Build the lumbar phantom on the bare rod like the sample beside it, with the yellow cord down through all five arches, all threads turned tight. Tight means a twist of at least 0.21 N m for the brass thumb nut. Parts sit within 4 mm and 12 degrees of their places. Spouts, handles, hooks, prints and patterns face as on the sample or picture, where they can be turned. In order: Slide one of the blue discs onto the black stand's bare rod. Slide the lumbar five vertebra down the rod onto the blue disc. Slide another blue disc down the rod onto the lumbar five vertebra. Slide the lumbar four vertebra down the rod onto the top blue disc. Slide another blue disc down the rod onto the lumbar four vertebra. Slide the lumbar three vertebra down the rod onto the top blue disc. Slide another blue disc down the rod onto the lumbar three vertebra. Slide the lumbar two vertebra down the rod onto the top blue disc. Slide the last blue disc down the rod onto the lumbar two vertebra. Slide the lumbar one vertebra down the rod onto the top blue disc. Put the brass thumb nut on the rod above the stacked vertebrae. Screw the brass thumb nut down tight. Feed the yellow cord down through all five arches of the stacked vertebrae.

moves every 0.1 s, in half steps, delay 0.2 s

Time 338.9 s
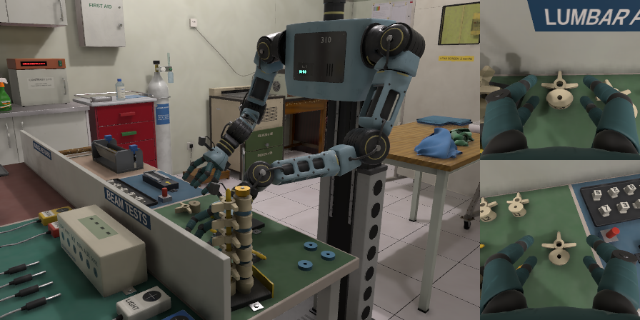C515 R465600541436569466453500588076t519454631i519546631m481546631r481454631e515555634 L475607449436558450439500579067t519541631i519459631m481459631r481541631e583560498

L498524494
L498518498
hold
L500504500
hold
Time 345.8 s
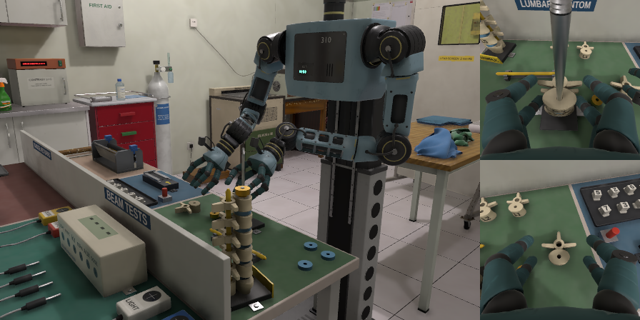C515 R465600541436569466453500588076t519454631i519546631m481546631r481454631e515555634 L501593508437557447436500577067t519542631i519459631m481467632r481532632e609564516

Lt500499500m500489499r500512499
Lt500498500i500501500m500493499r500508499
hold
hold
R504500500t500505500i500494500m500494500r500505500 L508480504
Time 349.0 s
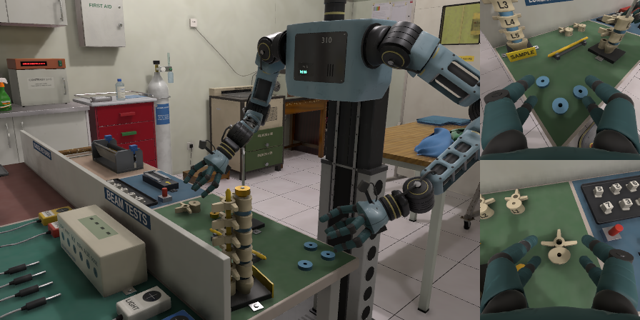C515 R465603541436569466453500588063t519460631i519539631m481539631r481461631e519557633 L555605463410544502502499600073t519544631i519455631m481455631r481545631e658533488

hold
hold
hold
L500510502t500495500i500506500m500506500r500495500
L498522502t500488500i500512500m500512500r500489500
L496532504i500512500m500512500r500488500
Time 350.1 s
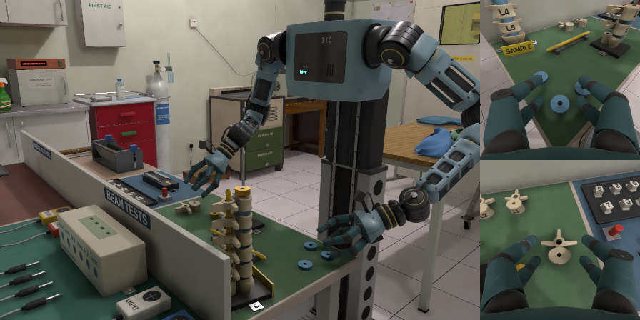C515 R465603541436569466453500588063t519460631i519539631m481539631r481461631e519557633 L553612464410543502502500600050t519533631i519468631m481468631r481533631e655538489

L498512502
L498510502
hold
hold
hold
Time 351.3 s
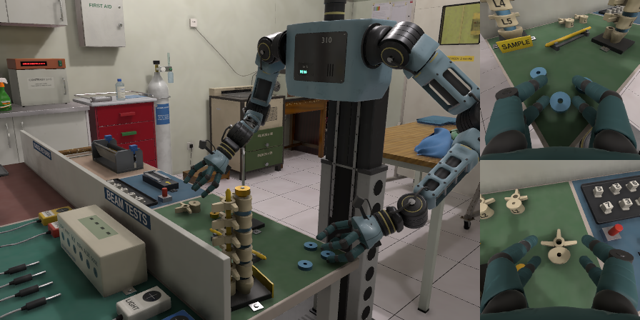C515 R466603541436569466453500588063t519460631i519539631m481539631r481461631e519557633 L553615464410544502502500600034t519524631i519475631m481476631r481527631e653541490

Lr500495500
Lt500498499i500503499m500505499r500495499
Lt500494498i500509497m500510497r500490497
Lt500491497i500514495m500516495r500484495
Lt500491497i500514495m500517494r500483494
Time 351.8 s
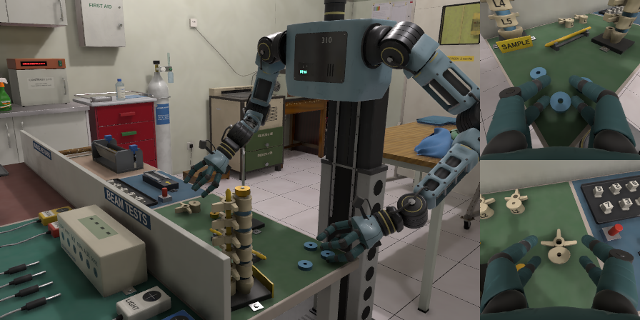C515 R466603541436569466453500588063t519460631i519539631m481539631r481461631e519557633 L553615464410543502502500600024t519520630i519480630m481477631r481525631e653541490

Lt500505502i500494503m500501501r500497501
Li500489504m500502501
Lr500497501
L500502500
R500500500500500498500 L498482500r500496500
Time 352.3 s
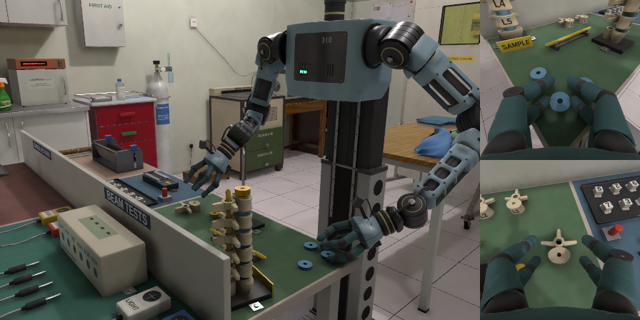C515 R466603541436569466453500588063t519460631i519539631m481539631r481461631e519557633 L553615464410543502502500600020t519519631i519483630m481477632r481523631e653541490

L494458502m500504499
L472432510500496498500m500505499r500495499
L446418521500494494500r500495499
L417414533502492492500m500506498
L403414538502490490500r500494498e462458397
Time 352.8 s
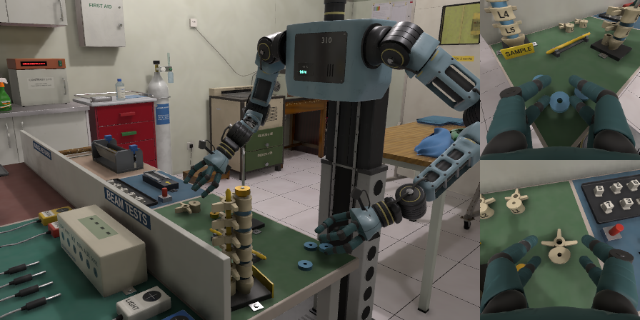C515 R466603541437570466453500588063t519460631i519539631m481539631r481461631e519557633 L550608464411545501501500600025t519520631i519480631m481477632r481523632e655537488

L397418540502490488500m500507498e442470399
L399420540502490486500r500493498e429486415
L399422540502490486500m500507498e423506433
L399420540502490486500m500508498r500493498
L399420540500490488500
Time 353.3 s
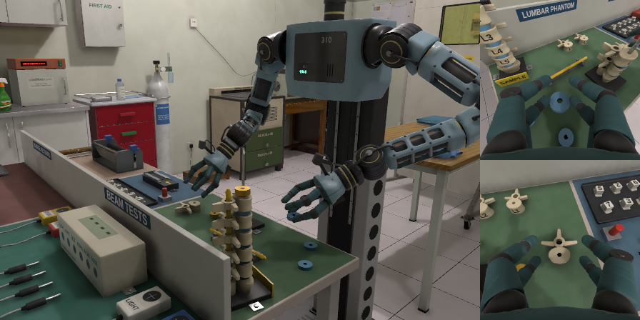C515 R465603541437570466453500588063t519460631i519539631m481539631r481461631e519557633 L529591471415552494493499600025t519520631i519480631m481477632r481523632e647530468

L397418542500492488500m500509497r500492497
L397418542502492488500
L397416544502490488500e368560504
L409414555500490496500m500509497r500491498
L427414569498488506500m500510497
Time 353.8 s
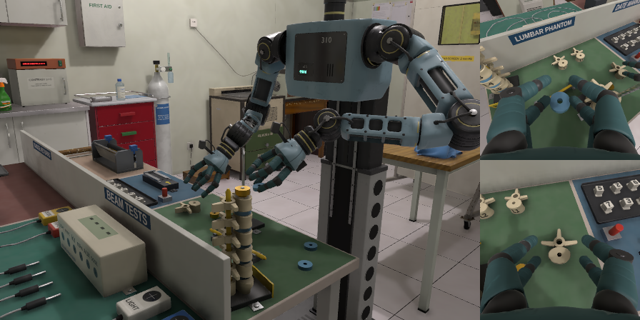C515 R465603541437570466453500588063t519460631i519539631m481539631r481461631e519557633 L508575480421560488485500599025t519520631i519479631m481478631r481523631e627540463

L455418585494488522500
L476422598491488532500r500490497e451550559
L481442592493492532500m500510497e461542559
L469466578496494524500m500511497r500489497e455534555
L461490555498498514500e455524543
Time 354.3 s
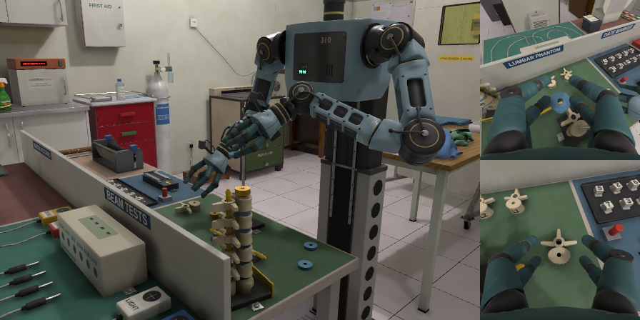C515 R465603541437570466453500588063t519460631i519539631m481539631r481461631e519557633 L495557496416551480477501597025t519520631i519479631m481478631r481523631e606551471

L463500537
L476502520m500512497r500488497
hold
hold
Lr500488497
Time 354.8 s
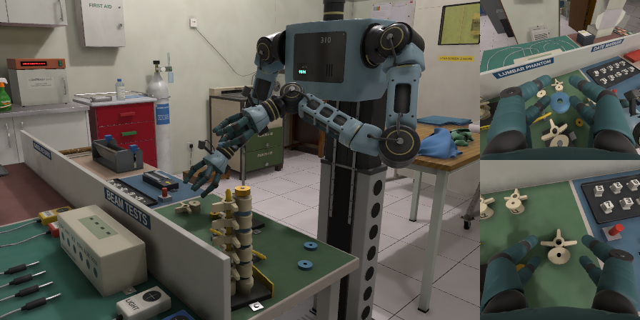C515 R465603541437570466453500588063t519460631i519539631m481539631r481461631e519557633 L488555506413544478476500597025t519520631i519479631m481478631r481522631e597556479

Lm500513497
Lr500487497
hold
Lm500514496
L506498500r500487496
hold
Lm500515495r500486496
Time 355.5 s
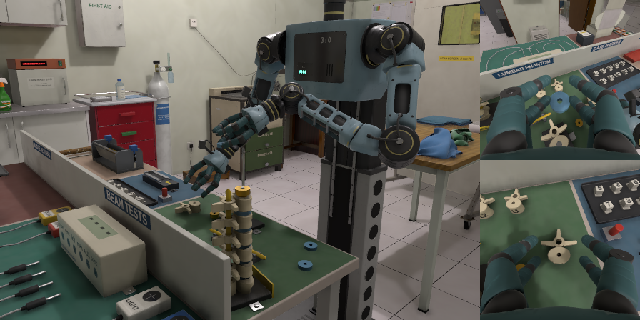C515 R465603541437570466453500588063t519460631i519539631m481539631r481461631e519557633 L488555506413544478476500597025t519520631i519479631m481478632r481522632e597556480

hold
L502500500
Lm500515495r500486495
hold
R500502500 L512500502m500516494r500485495
R500508498 L530500506
R498514498 L550502513
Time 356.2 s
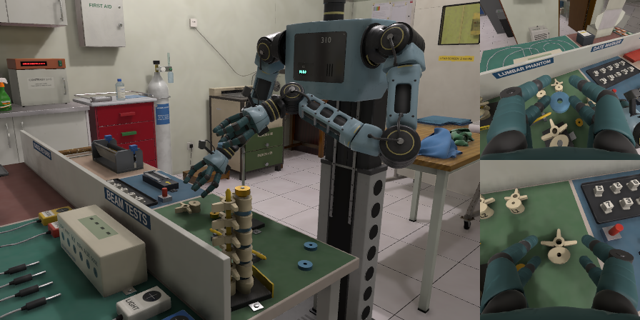C515 R465603541437570466453500588063t519460631i519539631m481539631r481461631e519557633 L488555506413544478476500597025t519520631i519479631m481478632r481522631e597556479

R498518496 L562502517
R496520496 L562504517m500517494e548500497
R496520496 L550506513r500484495e538498495
R496520496 L532510509e528496496
R494522496 L516514504r500484494e518498500
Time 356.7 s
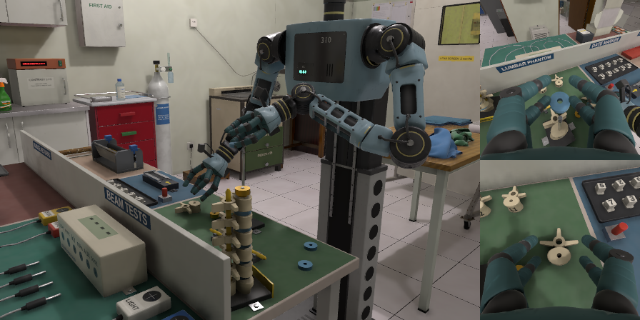C515 R465606540437570466453500588063t519460631i519539631m481539631r481461631e519557632 L497555508413544478476500597025t519520631i519479631m481478631r481522631e605557479

R494522498 L508522502m500518494e514498500
R496522498 L504534502e514500502
R498518498 L502552500r500483494e518502504
R498514498 L502572500e522502506
R498510498 L502588500e524502508
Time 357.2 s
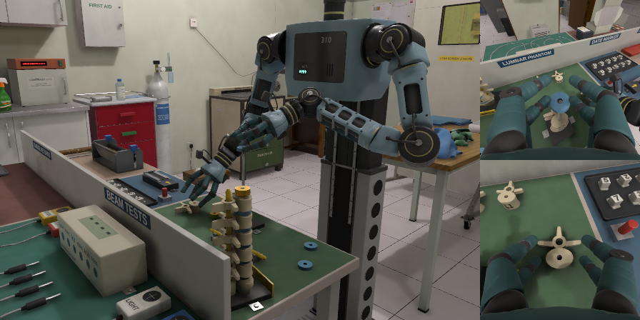C515 R463611539437570466453500588063t519460631i519539631m481539631r481461631e519558630 L501559509413544478476500597025t519520631i519479631m481478631r481522631e610556479

R498508498 L502598500m500519493e522502512
R500506498 L502596500e518504514
R500506500 L502588500500500500500r500482494e516506520
R500506500 L502570502e516510526
R500506500e510502496 L502548502e514510528
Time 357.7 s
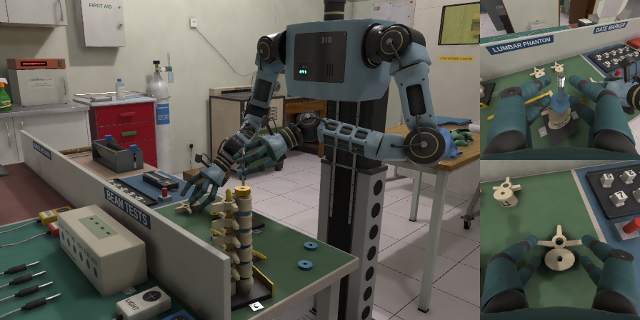C515 R463613539437570466453500588063t519460631i519539631m481539631r481461631e519559629 L501577509413544478476500597025t519520631i519479631m481478631r481522631e614557481

R500506500e514504496 L502530500m500519493e510508522
Lr500481494
hold
Lm500520493
hold
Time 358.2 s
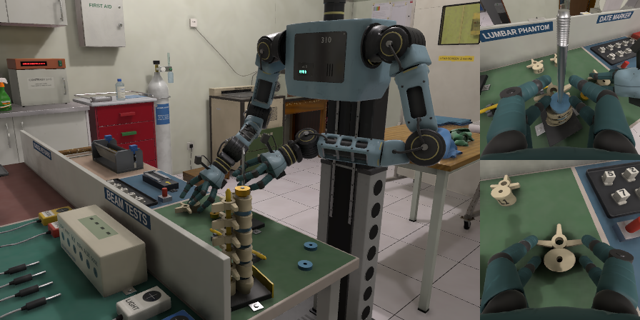C515 R462615539437570466453500588063t519460631i519539631m481539631r481461631e520559628 L501588509413543478476500597025t519520631i519479631m481478631r481522631e617559486

Lr500480493
Lt500505500i500495500m500515494r500485494
Lt500510500i500490500m500509495r500491495
Lm500508496r500492496
Lm500507496r500493497
Lm500505498r500495498
Lm500504498r500496498
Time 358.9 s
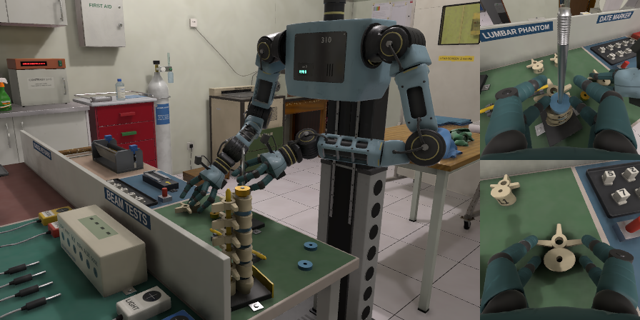C515 R462615539437570466453500588063t519460631i519539631m481539631r481461631e521559628 L501588509413544478476500597040t519528631i519472631m481478630r481522630e617559486

Lm500503499r500498499
Lm500501499r500499499
Lm500499500r500500501
Lr500501501
Lm500498501r500502501
Lm500497501r500503501
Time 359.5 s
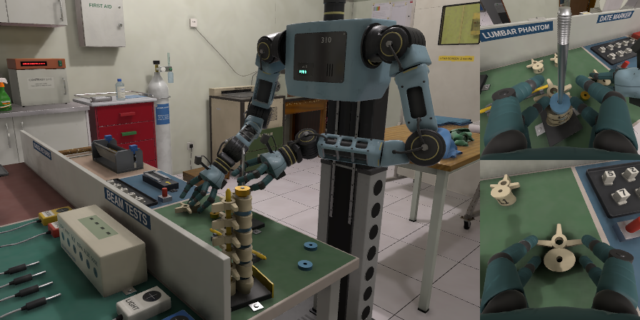C515 R462615539437570466453500588063t519460631i519539631m481539631r481461631e521559628 L501588509413544478476500597045t519530631i519470631m481476629r481524629e617559486

Lm500495501r500504501
Rm500495500r500505500 Lm500495501r500504501
Rm500487501r500514501 Lr500504501
Rm500485500r500516500 Lr500504500
Rm500485499r500515499
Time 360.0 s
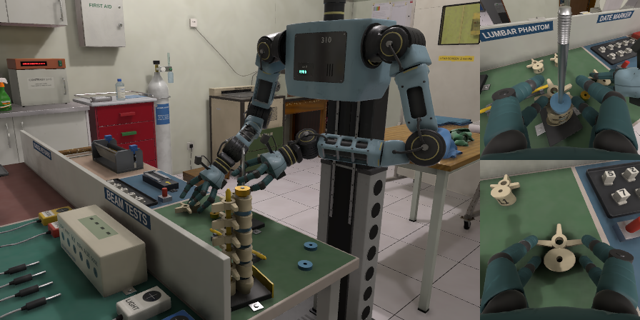C515 R462615539437570466453500588063t519460631i519539631m481539631r481461631e521559628 L501588509413544478476500597045t519530631i519470631m481472630r481527631e617559486

Rm500484498r500516497
Rm500483497r500518496
hold
Lr500499500
hold
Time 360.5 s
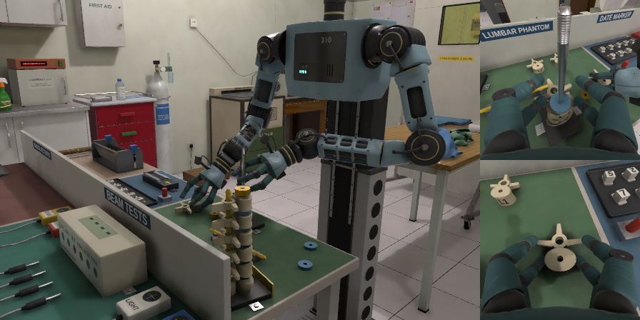C515 R462615539437570466453500588063t519460631i519539631m481530632r481470632e521559628 L501588509413544478476500597045t519530631i519470631m481470631r481531631e617559486

hold
R502476500 L508480502
R504450496500498498500 L518460504
R514420484502496494500 L542448509
R526404472506494490500e478500488 L564450507
R537396457510492484500e475508466 L572460473e561462461
R545392447512490482500e471512444 L567474433500500498500e563442433
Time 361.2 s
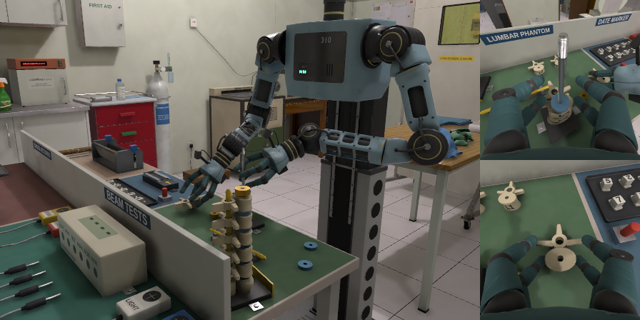C515 R463608538438571466452501588063t519460631i519539631m481530632r481471632e520559629 L504583509413544478476500597045t519530631i519470631m481470631r481530631e619558485

R551390441510488482500e475516430 L556498401502504488500e553424411
R553390439508488486500e479514422 L550520389504508478500e542412405
R553390443502488494500 L546540389505512468500
R555390445498488500500 L544552393507514464500
R555390447492490508500 L546560397504516470500
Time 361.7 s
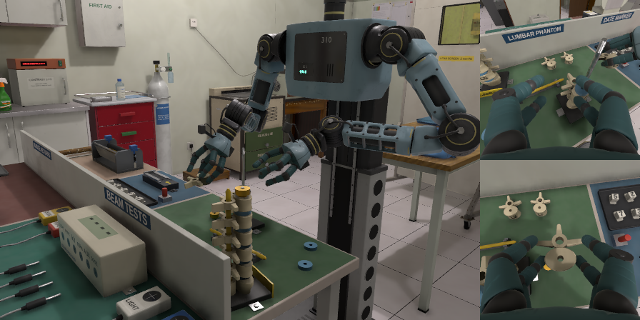C515 R472586528449579467447500585063t519460631i519539631m481530632r481471632e515561618 L517579496415549481478500598045t519530631i519470631m481470631r481530631e631546471

R557390449488490514500e493502430 L548562397504516480500
R557392449486490520500e491498434 L552562395502516498500
R559398449484490522500e491496436 L554562395502516512500
R557426449488492518500 L556562399500516526500
R555458449492494510500 L558562405497518532500
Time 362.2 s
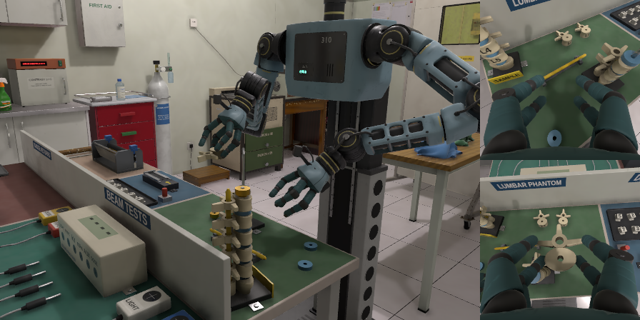C515 R483563516447575460440501580063t519460631i519539631m481530632r481471632e513562603 L526592473423564492489500599045t519530631i519470631m481470631r481530631e636528459

R547484457 L555556419497514532500e541560575
R535496467496498502500 L549546437498510526500e523556564
R520500482 L529526462498504518500
hold
hold
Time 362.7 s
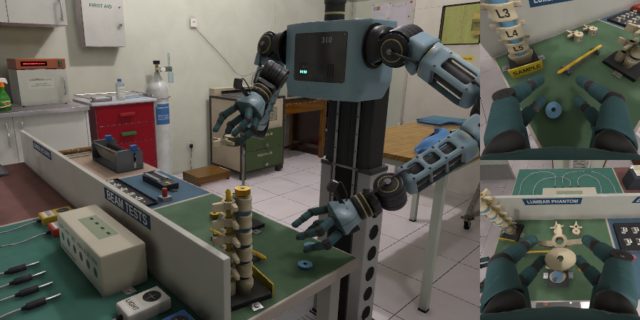C515 R494553505443568454437500578063t519460631i519539631m481530632r481471632e515561591 L537604454412547501501499600045t519530631i519470631m481470631r481530631e645532468

hold
hold
hold
hold
hold
R498500504 L498496504
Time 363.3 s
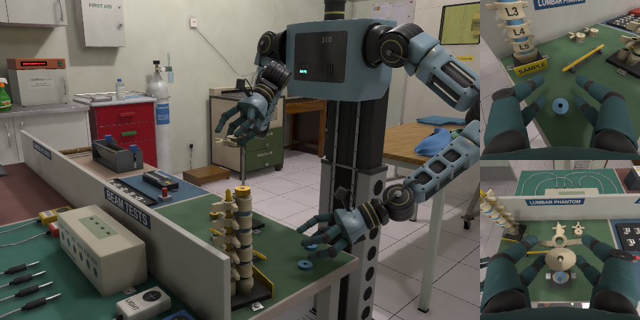C515 R495554504443567453437501578063t519460631i519539631m481530632r481471632e515561591 L538605452410543502502500600045t519530631i519470631m481470631r481530631e645534471

hold
hold
L500498504
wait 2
R516500516500504500500 L500506502
R532502527500510500500 L500512504
R540506531500512500500 L498518504
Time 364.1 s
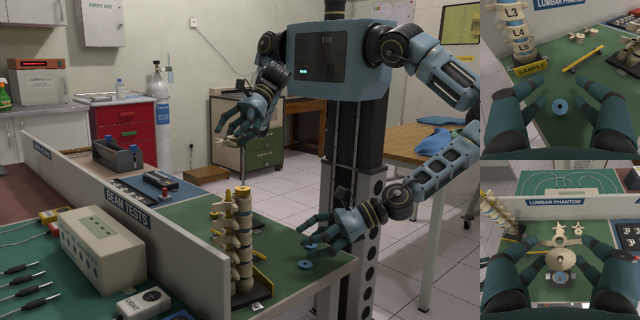C515 R495554504443567453437501578063t519460631i519539631m481530632r481471632e515561591 L538605452410544502502500600045t519530631i519470631m481470631r481530631e645534471

R536510527500510500500e530508508 L498522504
R522512518500506500500e530508510 L498524502
R510518510e528508512 L496522502
R502524506e520506516 L496522504
R500534504e510504522 L498522504
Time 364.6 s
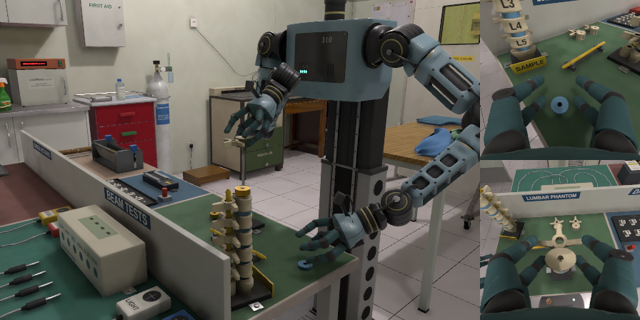C515 R501555508440567456442501581063t519460631i519539631m481530632r481471632e520563593 L538609452410543502502500600045t519530631i519470631m481470631r481530631e643537472

R500554504e503504532 L498518502
R500576504e501502542 L500514502
R500592504e501502546 L498510502
R500596504e501500542 L498508502
R502588504e499500534 L498506502
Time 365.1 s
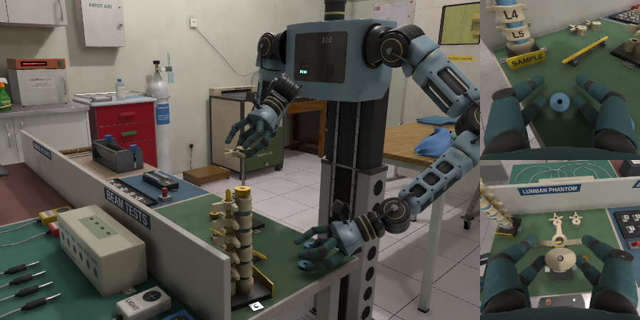C515 R501564508440567457442500582063t519460631i519539631m481530632r481471632e523564598 L537614452410543502502500600045t519530631i519470631m481470631r481530631e641541473

R502576502 L500506502
R502556504 L500506502
R500536504 L500506502
R500516504 L500504502
hold
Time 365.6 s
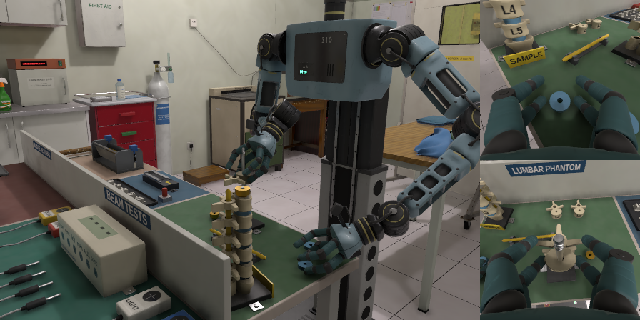C515 R501582509440567457442500582063t519460631i519539631m481530632r481471632e523564606 L537615452410543502502500600045t519530631i519470631m481470631r481530631e640542474

R500502502 Lm500499501
R500500502
Lm500498501
hold
Rm500492499r500509499 Lt500495500i500505500m500505500r500495500
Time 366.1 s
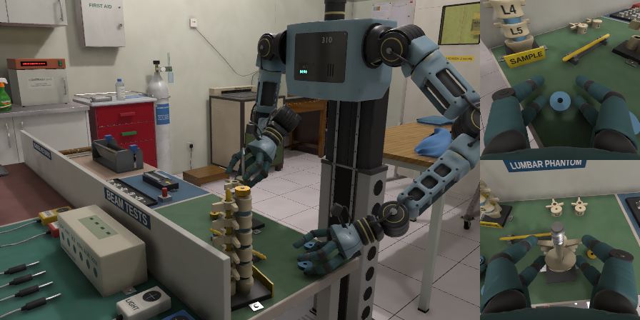C515 R501584509440567457442501581063t519460631i519539631m481530632r481471632e523564606 L537615452410543501502500600045t519530631i519470631m481471631r481530631e640542474

Rm500501500r500501500
Rt500498500i500502500m500502500r500498500 Lt500495500i500505500
Rt500495500i500505500m500504500r500496500 L500504504t500495500i500505500m500505500r500495500
Rt500494500i500506500m500512499r500488499 Lt500495500i500505500m500505500r500495500
Rt500499500i500502500m500512499r500486499 Lm500501500r500495500
Rm500508499r500490499 Lt500499500i500501500m500501500r500498500
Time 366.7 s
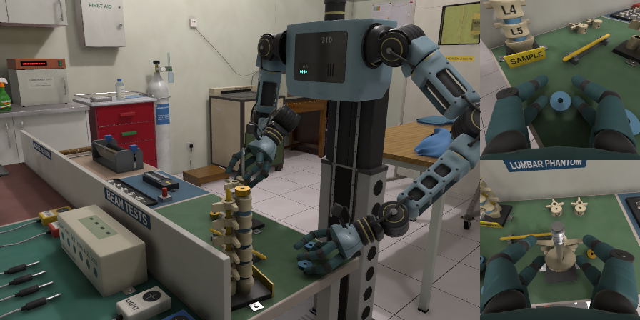C515 R501585509440567457442501581069t519457631i519542631m481533632r481468632e523564606 L537615452410543501502500600032t519523631i519476631m481472631r481526631e640542474

Rr500496499 Lt500497499i500505499m500508499r500494499
Lt500493498i500511497m500514497r500488497
Lt500489496i500516494m500520494r500483494
Lt500491497i500513495r500485495
Lt500506502i500493503m500505500r500501501
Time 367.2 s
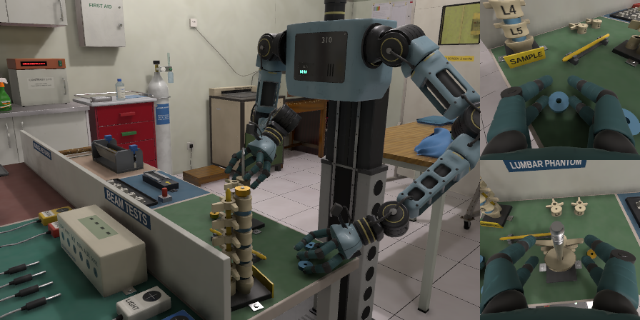C515 R501585509440567457442501581070t519457631i519543631m481543631r481457631e523564606 L537615452410543501502501600017t519517630i519484629m481475631r481521630e640542474

Lm500506500
hold
Lm500507500r500500501
Lm500508499
Lm500509499
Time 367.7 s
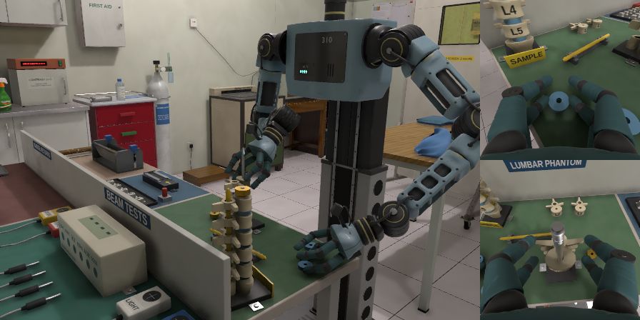C515 R501584509440567457442501581070t519457631i519543631m481543631r481457631e523564606 L537615452410543501502501600024t519520631i519481631m481475632r481522631e640542474

Li500499500r500499500
R500496502 L500502504m500510498r500498500
R504482506 L498482504
R512464512 L492458508502500498500m500510497
R534454527 L474432514500498494500m500510497r500496499
R549454543e516500518 L452418525500496490500r500494498
R539460567e507496544 L427414537500492486500r500493498
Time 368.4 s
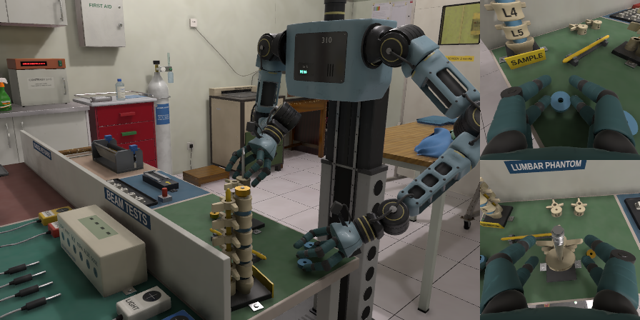C515 R502582509440567457442501581070t519457631i519543631m481543631r481457631e523564606 L536613452410544501502500600025t519521631i519479631m481479632r481525632e641540473

R509468584e489490566 L411416543502490484500r500492498
R461478579502496498500e465484575 L405418544502490482500r500491498e429452423
R421486559504490498500e445478567 L407420545502490480500r500490497
R394492520506484496500e429478539 L413420551500490480500m500507498
R382496488506480496500e424478511 L419418557500490484500r500489497
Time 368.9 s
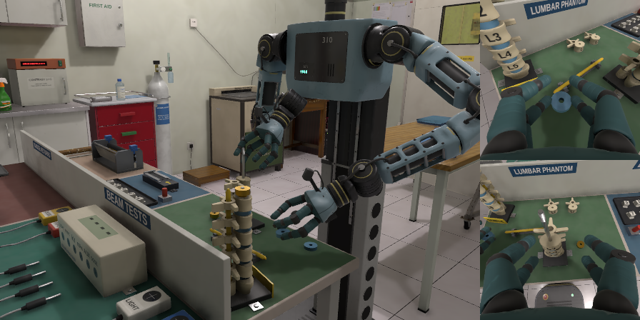C515 R506574522441567456441501581070t519457631i519543631m481543631r481457631e523563616 L522596459415552497496499600025t519521631i519479631m481480631r481525632e634529459

R381504466506478494500e424480491 L427416565500490492500r500489497
R383514458504478494500e428480483 L435414573498490500500m500508497r500488497
R387528456504480496500e438482479 L447414583498490506500
R393544454502484496500e446484473 L457414589498488512500r500488497
R401562454502488498500 L466414595498488518500
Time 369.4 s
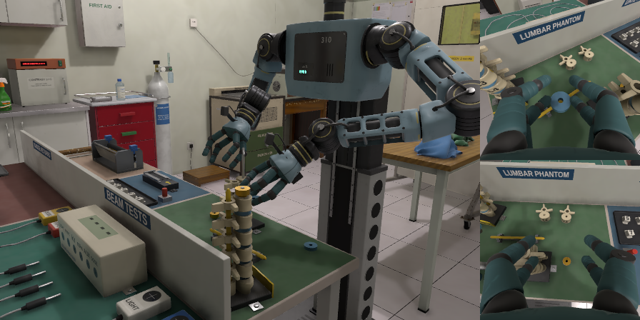C515 R483575520450572452431500572070t519457631i519543631m481543631r481457631e508558619 L505579470421560490488500599025t519521631i519479631m481478631r481523631e619530453

R411574453502490498500 L470416596496488520500m500510497r500488496
R419584453502492498500 L472418598496488522500
R427586455500494498500 L470424596496488520500m500511497r500488496e425552547
R441576461500494498500 L467446587498492516500e423544549
R456558471 L461470575498496510500m500512497e427534545
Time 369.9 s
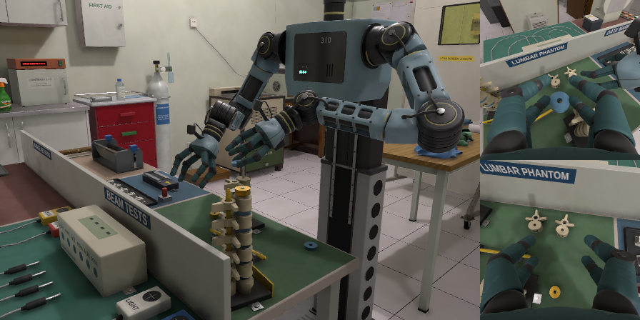C515 R462587510456574449424500565070t519457631i519543631m481543631r481457631e500556613 L497561490416551482479501598025t519521631i519479631m481477631r481522631e607541459

R476536484 L463492557m500513496e441526537
L471500540r500488496
L486502522500500502500m500514496
R502500500 L496500510
hold
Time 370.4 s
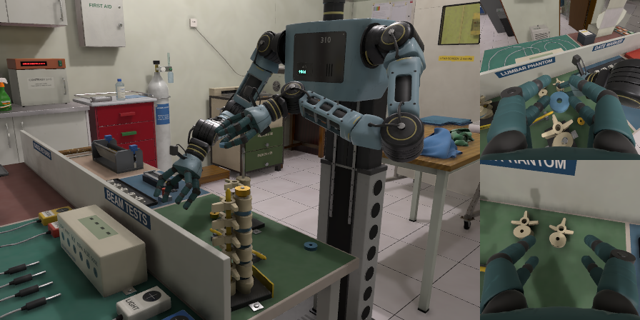C515 R452599504458575448422501563070t519457631i519543631m481543631r481457631e498556606 L489555504413544478476500597025t519521631i519479631m481477631r481521631e593548468

Lm500515496
Lr500487497
Lm500516495
hold
Lr500486496
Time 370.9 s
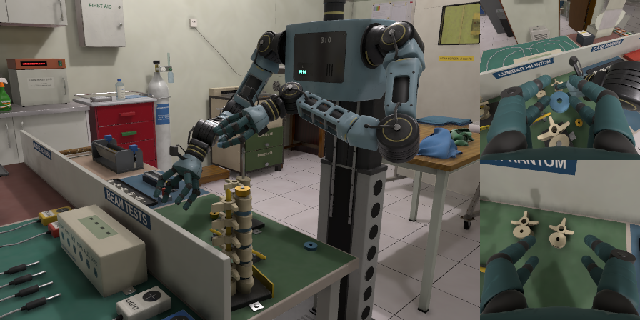C515 R452599504458574448422500563070t519457631i519543631m481543631r481457631e498556606 L488555506413544478476500597025t519521631i519479631m481478631r481522631e592549469

R504498498 L504500500m500516495
L504500498
hold
Lm500516495r500485495
hold
